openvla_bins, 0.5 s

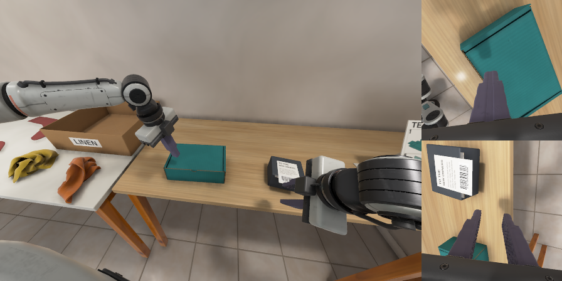R 220 154 404, 0 38 93, -31 88 -36, 36. L -134 48 531, 18 66 73, 44 -72 54, 0. Base. Camera 509, 0 -79 -61

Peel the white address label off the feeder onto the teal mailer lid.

172 133 182 184 120 110 72 102 111 170 98 73 110 0 128 128 128
